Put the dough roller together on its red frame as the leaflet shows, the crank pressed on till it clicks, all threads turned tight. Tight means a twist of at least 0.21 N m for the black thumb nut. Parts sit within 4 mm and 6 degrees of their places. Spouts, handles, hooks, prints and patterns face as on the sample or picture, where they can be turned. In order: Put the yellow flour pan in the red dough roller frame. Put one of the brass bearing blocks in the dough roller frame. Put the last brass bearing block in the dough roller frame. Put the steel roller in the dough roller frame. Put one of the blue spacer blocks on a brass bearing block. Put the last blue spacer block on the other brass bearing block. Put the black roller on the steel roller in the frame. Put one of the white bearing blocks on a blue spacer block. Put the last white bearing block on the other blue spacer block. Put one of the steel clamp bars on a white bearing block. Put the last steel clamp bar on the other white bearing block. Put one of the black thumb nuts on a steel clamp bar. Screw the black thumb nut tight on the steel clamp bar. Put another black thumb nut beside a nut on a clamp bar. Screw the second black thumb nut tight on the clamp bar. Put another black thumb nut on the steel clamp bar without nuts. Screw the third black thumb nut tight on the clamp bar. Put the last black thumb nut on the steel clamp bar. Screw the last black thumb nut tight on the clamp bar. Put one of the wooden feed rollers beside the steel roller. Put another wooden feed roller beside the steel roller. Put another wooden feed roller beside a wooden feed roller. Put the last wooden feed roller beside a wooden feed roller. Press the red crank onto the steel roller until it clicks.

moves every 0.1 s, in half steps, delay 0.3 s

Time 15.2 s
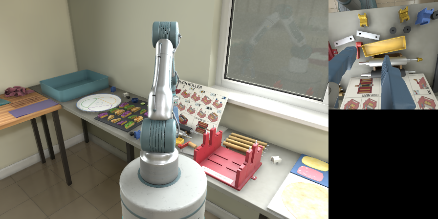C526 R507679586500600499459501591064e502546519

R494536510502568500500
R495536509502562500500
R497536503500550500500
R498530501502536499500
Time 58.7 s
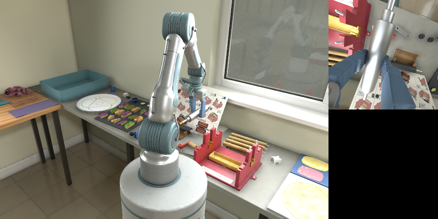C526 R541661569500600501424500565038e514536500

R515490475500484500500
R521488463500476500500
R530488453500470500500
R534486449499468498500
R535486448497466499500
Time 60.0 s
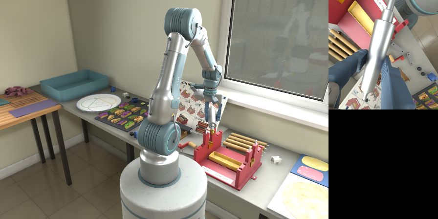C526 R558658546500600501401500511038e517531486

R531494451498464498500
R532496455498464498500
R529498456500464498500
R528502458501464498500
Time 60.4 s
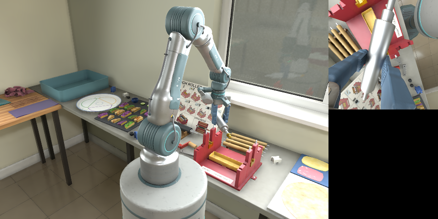C526 R565657535500600501401500484038e518530481

R526504461499466497500
R524508465498466499500
R521514466500464500500
R519520472501466498500
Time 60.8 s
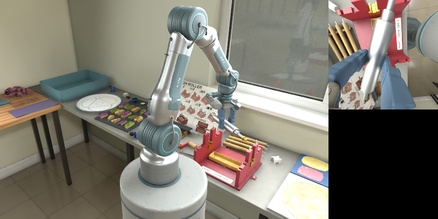C526 R572658526500600501410501457038e520529478

R513526480500470497500
R506528487498476499500
R503526491500482500500
R503516494
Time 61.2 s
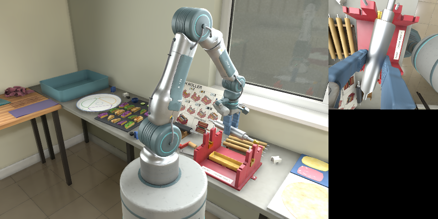C526 R577662519500600500424501435038e524530477

R499508496501498499500
R499502498
R499498498
hold
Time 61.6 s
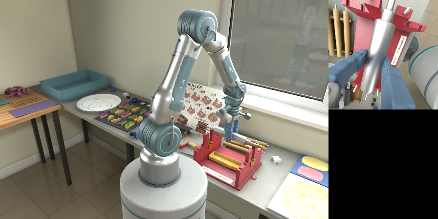C526 R578669517500600500434500425038e528532480

hold
R500496497
R500500497502498499500
R499510498
R499520498
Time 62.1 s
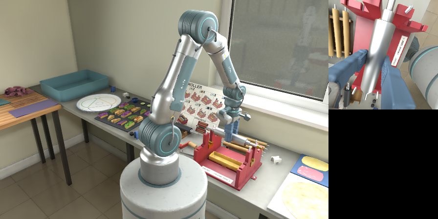C526 R578670517501600500434500425038e529533480

R502534499502498499500
R502544499
R499550498
R499546498
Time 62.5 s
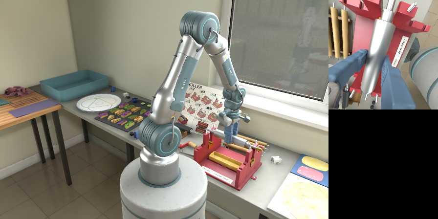C526 R578673517501600500435501424038e531534482

R499538498
R499528498
R499518498
R499510498
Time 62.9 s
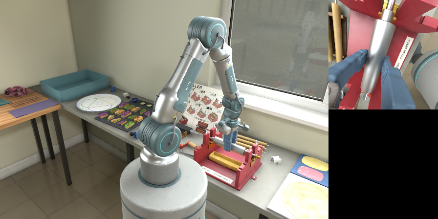C526 R579685518501600500435501424038e539539487

R499502498
R499498498
hold
hold
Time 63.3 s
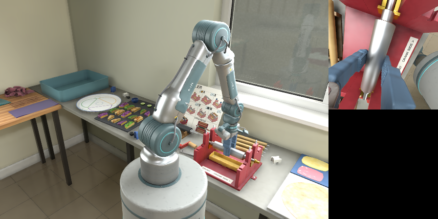C526 R579691518501600500435501424038e542542490

R497500497500500500510
R497500497500500500507
hold
R499500496
hold
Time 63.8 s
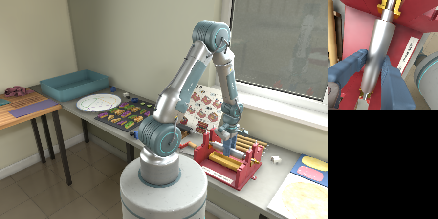C526 R579691518501600501435501424039e543542490

hold
hold
hold
hold
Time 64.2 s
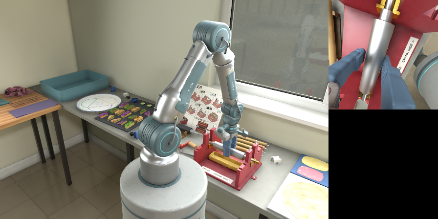C526 R579692517501600501435501424046e543542490

hold
hold
hold
hold
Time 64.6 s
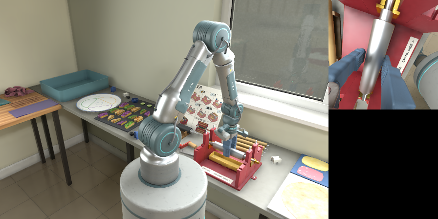C526 R579692517501600501435501424046e543542490

hold
hold
hold
hold
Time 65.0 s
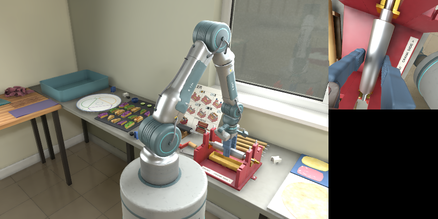C526 R579692517501600501435501424046e543542490

hold
hold
R499496498
R499490498
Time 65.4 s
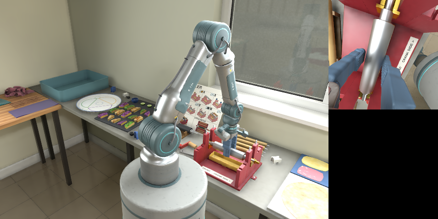C526 R579692517501600501435501424046e543542490

R497480500500502500500
R496460501500508500500
R493440501500514500500
R486422505500522500500
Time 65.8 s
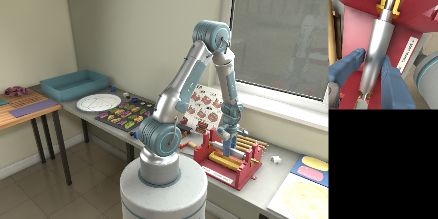C526 R578691517501600501435501424046e542542490

R476412512500528500500
R462414522500534500500
R448424530500538500500
R434440538500540503500
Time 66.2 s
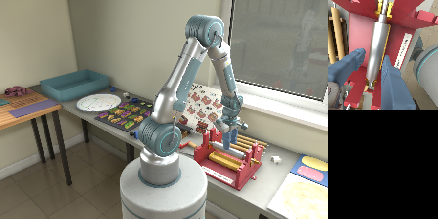C526 R577679518501600501427501431046e534536485

R424458544501538503500
R417478549502536501500
R414492552502534501493
R412502555501532503500
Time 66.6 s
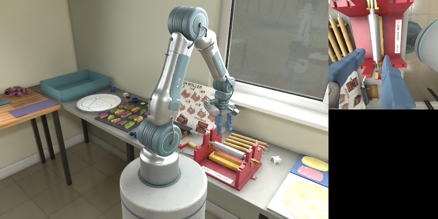C526 R566663525502600500411502454046e519529478

R411510555501530502500
R410514553502528502500
R410516552502528502500
R411518554502528502500
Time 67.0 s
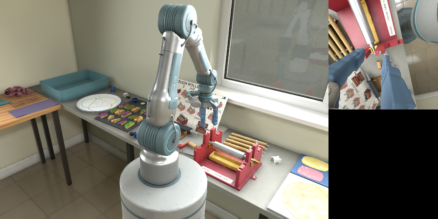C526 R548660536502600500402502478043e511528479

R410518554502528502500
R411518553502528502500
R412518554502526502500
R411518555502526502500
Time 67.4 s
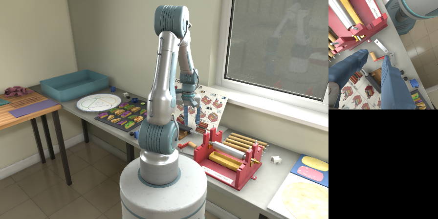C526 R528664548502600500400502500039e507529487

R411518555502528502500
R411518554503528504500
R411518554503528503500
R410520554503528501500
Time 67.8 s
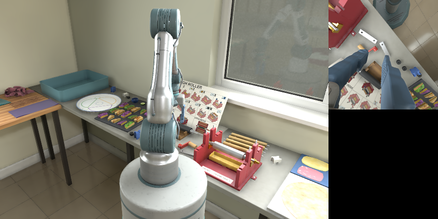C526 R509668560502600499402502520039e501533497

R411522553503528501500
R411524552501528502500
R413526553501528502500
R415534553502530503500
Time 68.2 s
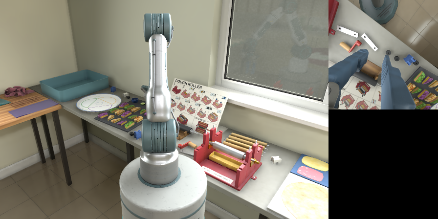C526 R492671571501600500408501539039e493538507

R421542547502532503500
R433552540503530500500
R445560534503528500500
R461560523501522501500
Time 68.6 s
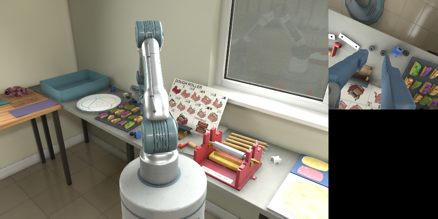C526 R471678584501600499420501560039e484546518

R476552513501516501500
R490534505
R497516500502502501500
R500506497
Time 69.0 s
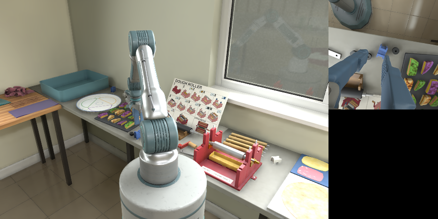C526 R458690591501600499434501575039e476557528

hold
hold
hold
R500504497
